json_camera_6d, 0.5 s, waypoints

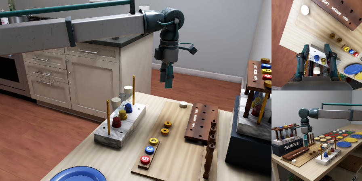R 114 -34 853, -2 90 43, 22 42 -88, 46. Base. Camera 488, 1 -90 -43
{"arm": {"position": [0.114, -0.034, 0.853], "rotation": [0.976, -0.076, 0.203, 0.216, 0.423, -0.880], "gripper": 0.046}, "base": [0.000, 0.000, 0.000]}

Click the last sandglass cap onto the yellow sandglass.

{"arm": {"position": [0.205, 0.042, 0.960], "rotation": [0.989, -0.050, 0.140, 0.147, 0.427, -0.892], "gripper": 0.046}, "base": [0.000, 0.000, 0.000]}
